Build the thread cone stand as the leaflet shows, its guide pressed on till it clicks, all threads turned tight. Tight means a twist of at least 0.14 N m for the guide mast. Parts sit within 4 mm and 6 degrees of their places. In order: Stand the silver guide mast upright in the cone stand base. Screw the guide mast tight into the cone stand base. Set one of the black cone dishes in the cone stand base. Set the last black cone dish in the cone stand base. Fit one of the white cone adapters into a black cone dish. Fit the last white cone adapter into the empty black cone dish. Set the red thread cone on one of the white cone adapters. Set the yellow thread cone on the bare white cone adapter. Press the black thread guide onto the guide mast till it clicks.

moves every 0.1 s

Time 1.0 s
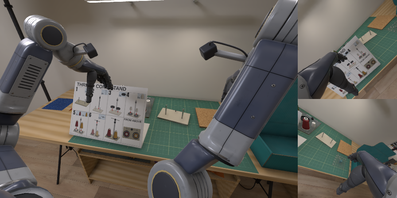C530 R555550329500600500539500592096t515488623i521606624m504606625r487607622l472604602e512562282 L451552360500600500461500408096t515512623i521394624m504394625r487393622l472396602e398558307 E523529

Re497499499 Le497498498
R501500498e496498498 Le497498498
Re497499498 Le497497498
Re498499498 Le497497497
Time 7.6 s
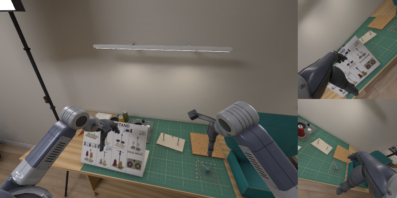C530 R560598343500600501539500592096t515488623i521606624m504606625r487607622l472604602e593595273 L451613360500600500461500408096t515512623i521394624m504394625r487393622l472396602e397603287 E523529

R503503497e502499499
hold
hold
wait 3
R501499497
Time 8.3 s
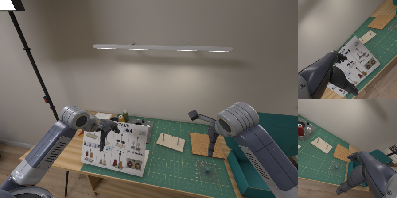C530 R561599343500600500539500592096t515488623i521606624m504606625r487607622l472604602e593595272 L451613360500600500461500408096t515512623i521394624m504394625r487393622l472396602e397603287 E523529

R501499496
hold
R501499498
hold
hold
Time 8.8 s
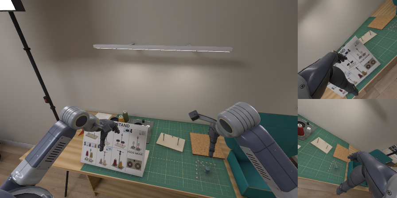C530 R561599342500600500539500592096t515488623i521606624m504606625r487607622l472604602e593595272 L451613360500600500461500408096t515512623i521394624m504394625r487393622l472396602e397603287 E523529

L500494498
L500487498
L501478499
L501471499
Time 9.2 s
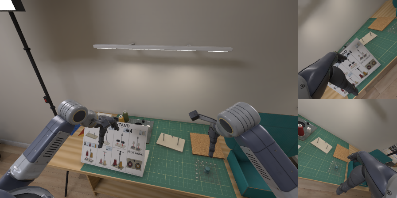C530 R561599342500600500539500592096t515488623i521606624m504606625r487607622l472604602e593595272 L451608360500600500461500408096t515512623i521394624m504394625r487393622l472396602e396600289 E523529

L501471498
L501476498e496482510
L500486498
L500495499
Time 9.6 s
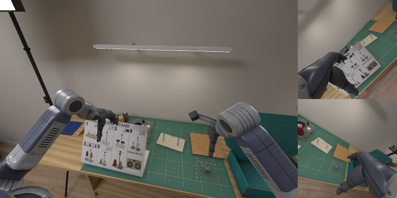C530 R561599342500600500539500592096t515488623i521606624m504606625r487607622l472604602e593595272 L451599360500600500461500408096t515512623i521394624m504394625r487393622l472396602e394593293 E523529

hold
hold
L501499498
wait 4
L501498497
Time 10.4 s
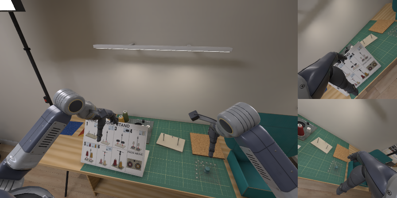C530 R561599342500600500539500592096t515488623i521606624m504606625r487607622l472604602e593595272 L451599360500600500461500408096t515512623i521394624m504394625r487393622l472396602e394593293 E523529

hold
hold
hold
B501501500
B503505500
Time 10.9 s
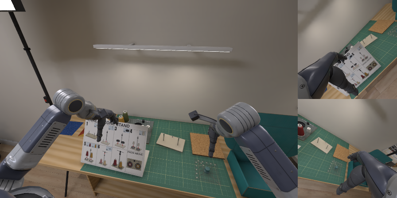C530 R561599342500600500539500592096t515488623i521606624m504606625r487607622l472604602e593595272 L451598360500600500461500408096t515512623i521394624m504394625r487393622l472396602e394593294 E523529

B506511500
B509518500
B513524500
B516530501
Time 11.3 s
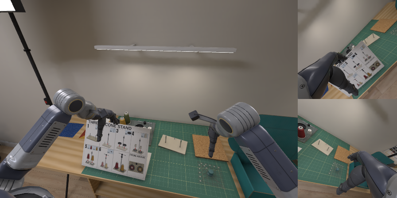C529 R560599343499600500539500592096t515488623i521606624m504606625r487607622l472604602e591595275 L451598360500600500461500408096t515512623i521394624m504394625r487393622l472396602e392593296 E523529

B519536501
B521541500
B524545500
B526549501
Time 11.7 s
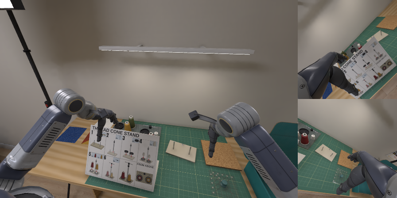C530 R561599343500600500539500592096t515488623i521606624m504606625r487607622l472604602e593595273 L451598360500600500461500408096t515512623i521394624m504394625r487393622l472396602e394593294 E523529

B528553501
B530556500
L499500499 B531559500
B532561501
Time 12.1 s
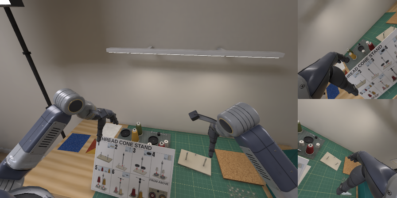C530 R561599342500600500539500592096t515488623i521606624m504606625r487607622l472604602e591595276 L451598360500600500461500408096t515512623i521394624m504394625r487393622l472396602e392593297 E523529

B533562501
B533562501
B533562501
B533562500
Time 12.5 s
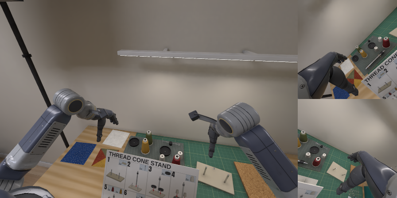C530 R561599342500600500539500592096t515488623i521606624m504606625r487607622l472604602e593595272 L451598360500600500461500408096t515512623i521394624m504394625r487393622l472396602e395593293 E523529

B532561500
B531559501
B530556501
B528553500
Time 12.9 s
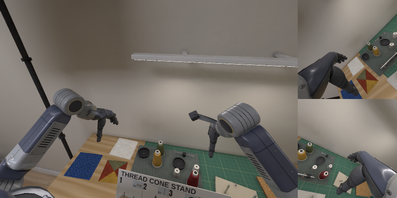C530 R561599342500600500539500592096t515488623i521606624m504606625r487607622l472604602e594595272 L451598359500600500461500408096t515512623i521394624m504394625r487393622l472396602e395593293 E523529

R502499497500500500500 B526550500
B524546501
B522541501
B519535500
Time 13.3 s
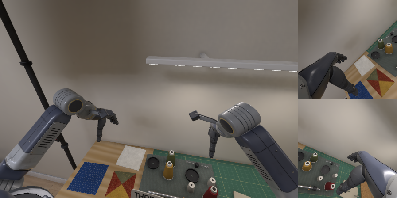C530 R561599342500600500539500592096t515488623i521606624m504606625r487607622l472604602e594595271 L452598359500600500461500408096t515512623i521394624m504394625r487393622l472396602e395593293 E523529

B516530500
B513524500
B509518500
B506512500
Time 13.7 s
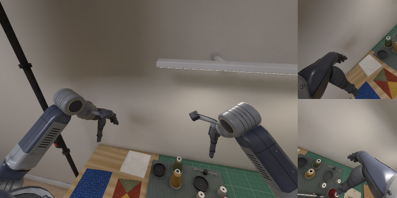C530 R561599342500600500539500592096t515488623i521606624m504606625r487607622l472604602e594595271 L452598359500600499461500408096t515512623i521394624m504394625r487393622l472396602e395593292 E523529

hold
hold
hold
hold
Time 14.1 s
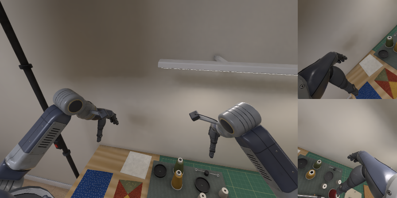C530 R561599342500600500539500592096t515488623i521606624m504606625r487607622l472604602e594595272 L452598359500600500461500408096t515512623i521394624m504394625r487393622l472396602e394593294 E523529

hold
hold
hold
hold
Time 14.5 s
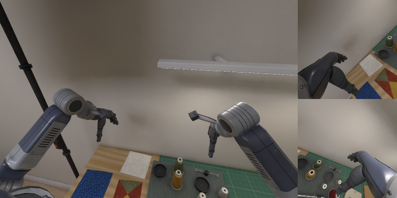C530 R561599342500600500539500592096t515488623i521606624m504606625r487607622l472604602e593595272 L451598360500600500461500408096t515512623i521394624m504394625r487393622l472396602e394593293 E523529

hold
hold
E489506
E463520
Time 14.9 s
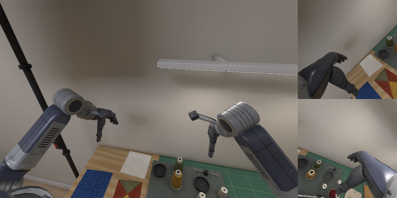C530 R560599343500600500539500592096t515488623i521606624m504606625r487607622l472604602e593595273 L450598359500600500462500408096t515512623i521394624m504394625r487393622l472396602e394593293 E523529

E429539
E399556
E380566
E377568
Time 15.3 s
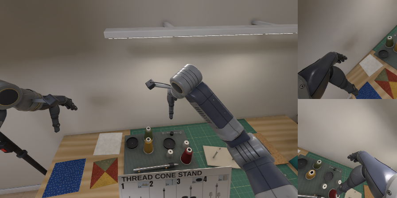C542 R513594360500600500502500600096t515488623i521606624m504606625r487607622l472604602e570590307 L405594334500600500498500400096t515512623i521394624m504394625r487393622l472396602e378589252 E501541

E390560
E419544
hold
hold
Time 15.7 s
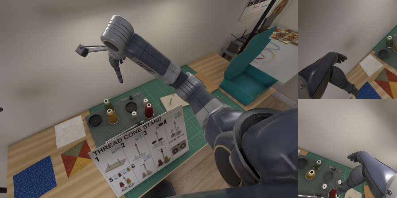C554 R462590358500600500463500593096t515488623i521606624m504606625r487607622l472604602e534586332 L372590293500600500537500407096t515512623i521394624m504394625r487393622l472396602e379585206 E478554

hold
hold
hold
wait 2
Re502496502
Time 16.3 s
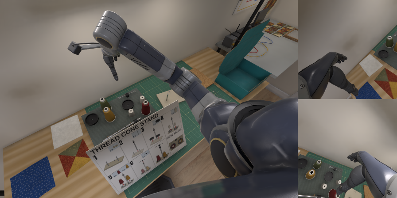C555 R459590358500600500461500592096t515488623i521606624m504606625r487607622l472604602e532586333 L371590291500600500539500408096t515512623i521394624m504394625r487393622l472396602e379585204 E477554

R501499499e512484508
Re520471513
Re520468512
Re519466510
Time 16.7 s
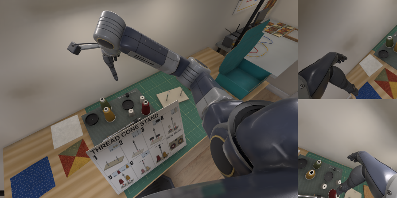C555 R459590358500600500461500592096t515488623i521606624m504606625r487607622l472604602e539576337 L371590291500600500539500408096t515512623i521394624m504394625r487393622l472396602e379585204 E477554

Re517463508
Re516460506
Re515457504
Re512457501
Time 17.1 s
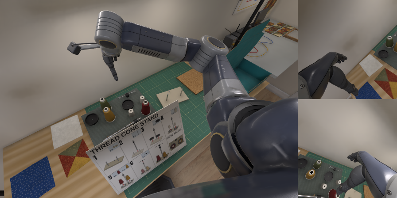C555 R459590358500600500461500592096t515488623i521606624m504606625r487607622l472604602e546557340 L371589291500600500539500408096t515512623i521394624m504394625r487393622l472396602e379584204 E477554

Re510458498
Re506456495
Re503462493
hold
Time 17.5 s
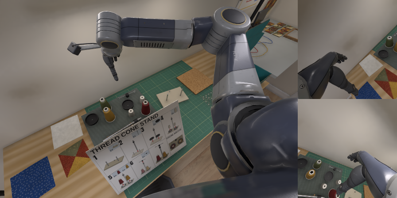C555 R459590358500600500461500592096t515488623i521606624m504606625r487607622l472604602e549539338 L371590291500600500539500408096t515512623i521394624m504394625r487393622l472396602e379585204 E477554

hold
R502500500
R502500500
hold
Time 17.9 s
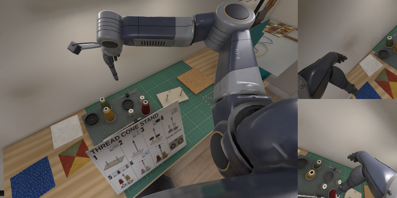C555 R459590358500600500461500592096t515488623i521606624m504606625r487607622l472604602e549539338 L371590291500600500539500408096t515512623i521394624m504394625r487393622l472396602e379585204 E477554

hold
Ri501500500r500492501l500499501
Ri502500500m501500500r500462496l502480507
Rm502500500r502437471l505448499
Ri502500500m502500500r502445450l507437472
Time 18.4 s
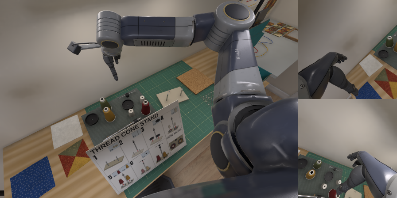C555 R459590358500600500461500592096t515488623i522605624m504606625r487583622l473593607e549539338 L371590291500600500539500408096t515512623i521394624m504394625r487393622l472396602e379585204 E477554

Rr502471450l505457452
Rr501494471
Rl500500480
Rr501501497
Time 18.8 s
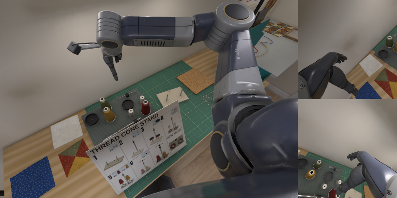C555 R459590358500600500461500592096t515488623i524605624m506606625r490540568l478539562e549539338 L371590291500600500539500408096t515512623i521394624m504394625r487393622l472396602e379585204 E477554

R502500498t500508501i500489501m500492500l501500498
R502502495t500512501i500485501m500488500
R503509490499499500500t500512501i500486500m500488500
R504519484497498499500t500512500i500489500m500488500e500505501
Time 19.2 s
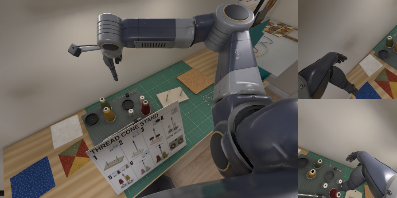C555 R459591356500600500461500592083t515497624i524593626m506597625r491541566l479539560e549540338 L371590291500600500539500408096t515512623i521394624m504394625r487393622l472396602e379585204 E477554

R504529480496498498500t500513500i500488500m500488500
R504538478496497498500t500513500i500487500m500488500
R504545478495496498500t500512500i500488500m500488500
R503548478494495497500t500511500i500488500m500488500e495522503
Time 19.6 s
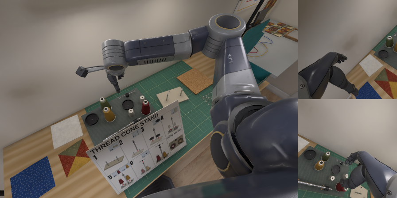C555 R460606348503600494457507590054t515511624i524578625m506583625r491541566l479539560e549547340 L371590291500600500539500408096t515512623i521394624m504394625r487393622l472396602e379585204 E477554

R503548479493495496500t500510500i500495500m500488500
R503547481493495497500t500509500i500495500m500495500
R503547482493495497500t500502500i500498500m500495500e495525501
R504549482494495496500t500503500e493523500
